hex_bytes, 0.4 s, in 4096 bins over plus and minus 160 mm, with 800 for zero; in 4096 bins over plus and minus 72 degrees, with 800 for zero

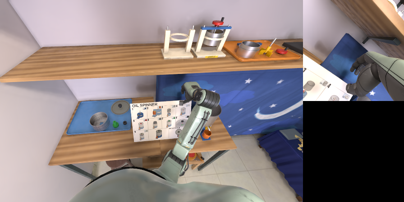R 219 512 516, 5 94 34, -4 -34 94, 42, tips 20 26 149, 31 87 150, 8 87 150, -13 48 80. Base. Head -30 47. Camera 1628, 0 73 68, 100 0 0

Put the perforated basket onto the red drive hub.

CC186578579C810835A1B800800800800800800800800800800800800800800800800800
